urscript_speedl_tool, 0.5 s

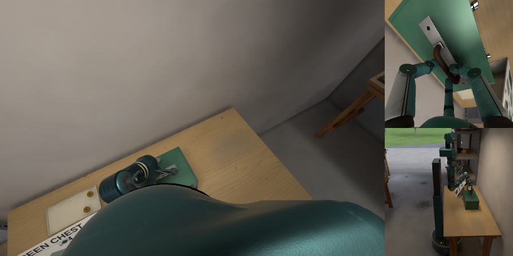R -157 656 204, -7 99 15, -52 9 -85, 31, tips 0 -31 153, 8 4 152, -27 16 153. Base. Head -26 57. Camera 876, 0 84 54, 100 0 0

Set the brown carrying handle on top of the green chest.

speedl(in_tool([0.001, 0.003, 0.026, 0.04, -0.03, 0.00]), a=5)
rq_move(206)
set_thumb([0.000, 0.000, 0.000])
set_index([0.000, 0.000, 0.000])
set_middle([0.000, 0.000, 0.000])
set_base([0.000, 0.000, 0.000])
set_head([0.00, 0.00])
